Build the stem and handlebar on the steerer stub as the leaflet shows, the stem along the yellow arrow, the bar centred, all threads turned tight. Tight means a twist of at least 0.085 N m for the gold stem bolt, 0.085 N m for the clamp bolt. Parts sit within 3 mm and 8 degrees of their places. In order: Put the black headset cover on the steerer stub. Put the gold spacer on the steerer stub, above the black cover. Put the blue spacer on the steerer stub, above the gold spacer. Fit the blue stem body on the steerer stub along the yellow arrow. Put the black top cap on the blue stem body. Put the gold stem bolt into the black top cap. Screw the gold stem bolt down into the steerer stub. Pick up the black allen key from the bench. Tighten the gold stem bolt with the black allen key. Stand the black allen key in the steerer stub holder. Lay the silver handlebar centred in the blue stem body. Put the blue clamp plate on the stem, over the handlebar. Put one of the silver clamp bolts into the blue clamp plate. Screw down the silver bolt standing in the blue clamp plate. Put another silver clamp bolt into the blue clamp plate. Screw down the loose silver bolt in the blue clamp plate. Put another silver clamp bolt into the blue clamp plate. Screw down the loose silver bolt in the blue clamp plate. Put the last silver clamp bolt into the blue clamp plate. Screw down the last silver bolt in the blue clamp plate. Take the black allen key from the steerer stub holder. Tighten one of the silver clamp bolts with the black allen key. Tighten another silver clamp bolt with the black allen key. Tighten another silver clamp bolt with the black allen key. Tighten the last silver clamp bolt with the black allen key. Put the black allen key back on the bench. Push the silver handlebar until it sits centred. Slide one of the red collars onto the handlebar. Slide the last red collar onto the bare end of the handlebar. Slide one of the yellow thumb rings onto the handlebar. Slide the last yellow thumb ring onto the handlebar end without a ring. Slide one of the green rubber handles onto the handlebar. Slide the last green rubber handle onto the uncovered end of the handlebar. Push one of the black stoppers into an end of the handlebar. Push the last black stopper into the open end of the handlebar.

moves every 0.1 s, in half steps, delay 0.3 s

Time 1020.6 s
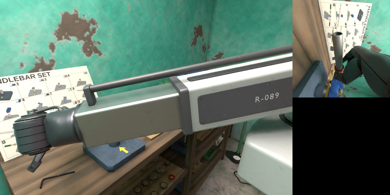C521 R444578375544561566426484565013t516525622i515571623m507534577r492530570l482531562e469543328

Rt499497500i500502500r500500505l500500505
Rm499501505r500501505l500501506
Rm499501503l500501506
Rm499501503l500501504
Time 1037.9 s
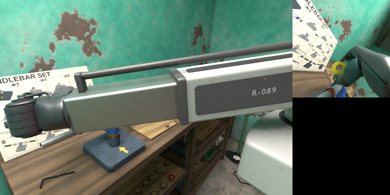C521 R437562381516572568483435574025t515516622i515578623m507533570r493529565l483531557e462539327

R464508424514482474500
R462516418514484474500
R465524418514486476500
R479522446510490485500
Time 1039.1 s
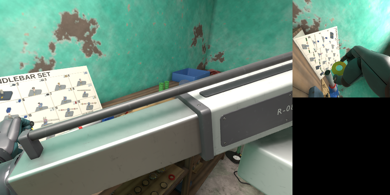C521 R424568350520549585442436551025t515516622i515578623m507533570r493529565l483531557e456551300

R501542513500502497500
R504522513
R504508510
R504500510
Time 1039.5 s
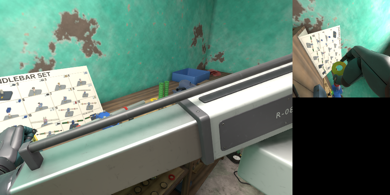C521 R424576351522548585442436551025t515516622i515578623m507533570r493529565l483531557e455560301

R504500510
R507500510
R512498513
R524498529
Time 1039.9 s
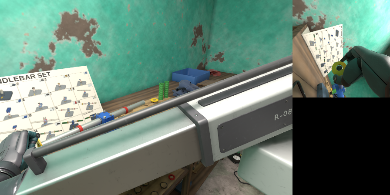C521 R424578353522548585442437551025t515516622i515578623m507533570r493529565l483531557e456561303

R535500544
R542498551
R544498552
R545500554
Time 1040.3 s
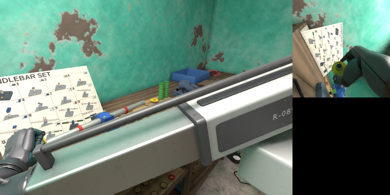C521 R428578357522548585442437551025t515516622i515578623m507533570r493529565l483531557e461561308

R544500552
R534500539
R523500528
R516500520
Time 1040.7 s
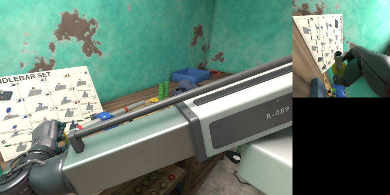C521 R438578369522548585442437551025t515516622i515578623m507533570r493529565l483531557e471560318

R512498516
R507498510
hold
R503500503
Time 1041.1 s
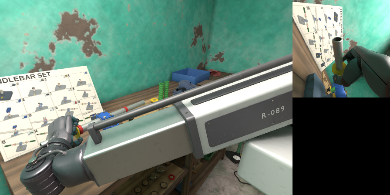C521 R443578374522548585442437551024t516516622i515578623m507533570r493529565l483531557e475560322

hold
hold
hold
Rt501504500i500495500
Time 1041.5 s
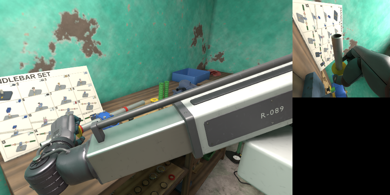C521 R444578375522548585442437551025t516516622i515579623m507533570r493529565l483531557e475560322

Rt500501500i500501500r500499500
Rt500499500r500499500
Rr500500499
Rt500499500i500501500r500501500
Rt500498500
Rt500495500i500505500m500500501l500500501
Rt499494500i500505500m500501508r499501506l499500506
Rm500502509r499501507l500499507
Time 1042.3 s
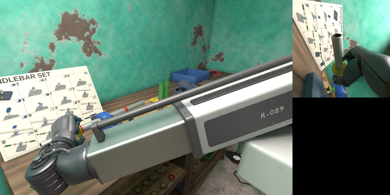C521 R444578375522548585442437551028t516514622i515581623m507533570r493529565l483531557e475560322

Ri500502500m500502509r499501505l499501509
Rm500503508r499501503l500501504
Ri500501500m500502507r500501503l500501503
R497494494m500501506r500501503l500501502
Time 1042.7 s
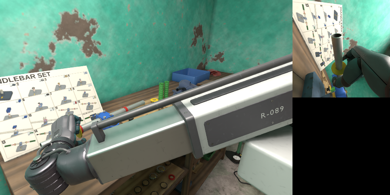C521 R444578375522548585442437551036t515509622i516586623m507534578r492530572l483530564e475560322

R494486481r500501503l500501502
R492482471r500501503l500501502
R493482469l500501504
R495486477
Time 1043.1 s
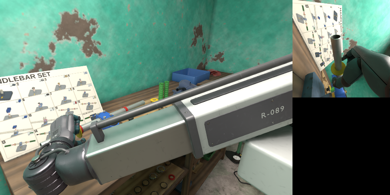C521 R443577373522548585442437551038t515508622i516586623m507536586r492531576l482531567e474559320

hold
R500498500
hold
hold
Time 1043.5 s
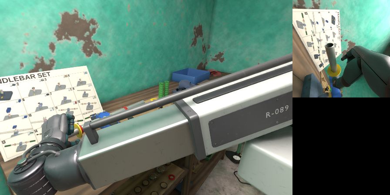C521 R442574367522548585442437552038t515508622i516587623m507536587r492532578l482532570e473556316

hold
R509482522497502503500
R521464540496504507500
R533454562491506511500
R544450579487510515500
R549458591484514518500
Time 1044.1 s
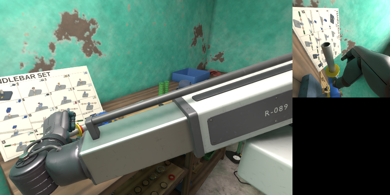C521 R444570371522550583444436553038t515508622i516587623m507536587r492532578l482532570e475552319

R552470594484516521500
R552484597484516524500
R553492598482518525500
R555496597484520526500
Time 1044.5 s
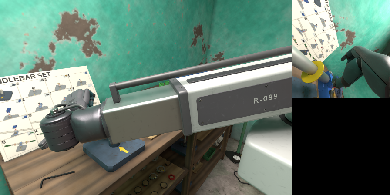C521 R454562389522563575459437566038t515508622i516587623m507536587r492532578l482532570e483540335

R552498594485520528500
R551498592485520528500
R552498591485520528500
R552498591488520528500
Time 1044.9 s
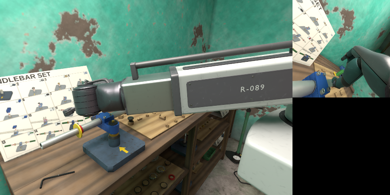C521 R466561409518576563482440578038t515508622i516587623m507536587r492532578l482532570e490534354

R551498589489520529500
R551498589489520529500
R549500588491522528500
R548500587493522528500
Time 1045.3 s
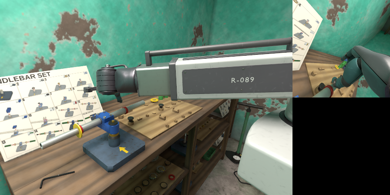C521 R477561429509585552507447585038t515508622i516587623m507536587r492532578l482532570e498529372

R549498585495522530500
R551498584495522530500
R548500584495522530500
R547500582495522530500
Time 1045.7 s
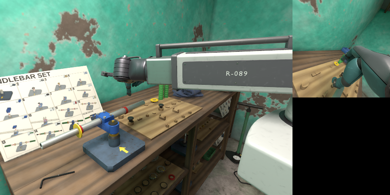C521 R487561447497589546532457585038t515508622i516587623m507536587r492532578l482532570e506526388

R548500581496522528500
R548500581498522530500
R548502581498522530500
R547508579499524528500
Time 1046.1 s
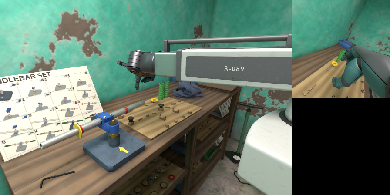C521 R498561465485588544554470579038t515508622i516587623m507536587r492532578l482532570e514524405

R547516579502524528500
R547536577501522527500
R544558571501518524500
R536578559501514518500
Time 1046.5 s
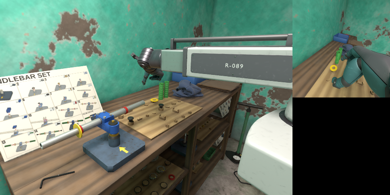C521 R508563482473584547572485568038t515508622i516587623m507536587r492532578l482532570e521524420

R529592549501512513500
R524598543501510510500
R520594539500508508500
R509576533500506506500
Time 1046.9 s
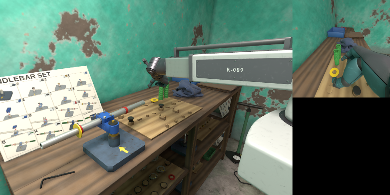C521 R516579496466579551581497558038t515508622i516587623m507536587r492532578l482532570e527537432

R499554528500504503500
R495530515
hold
hold
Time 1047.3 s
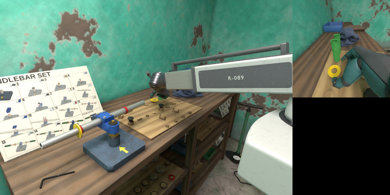C521 R518595503465577553584500555038t515508622i516587623m507536587r492532578l482532570e528551440

hold
R501500501
hold
hold
R500500500
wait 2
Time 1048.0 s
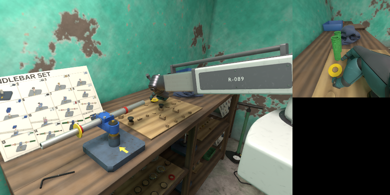C521 R518597503465577553584500554038t515508622i516587623m507536587r492532578l482532570e528552440

hold
R497512508
R491522517
R488526519
R488522517
R494512511
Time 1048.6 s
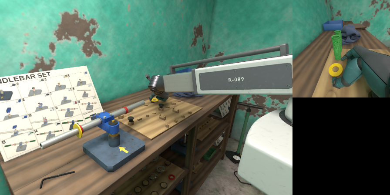C521 R517599505465577553584500554038t515508622i516587623m507536587r492532578l482532570e527554442

R498504504
hold
Rt500503500i500496500
Rt500504500i500494500
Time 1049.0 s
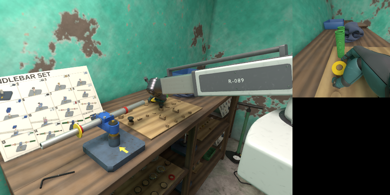C521 R515602507465577553584500554038t515508622i516587623m507536587r492532578l482532570e525557444

Ri500496500
Ri500496500
Ri500493500
Rt500502500i499496500
Rt500503500i499498500
Rt500504500
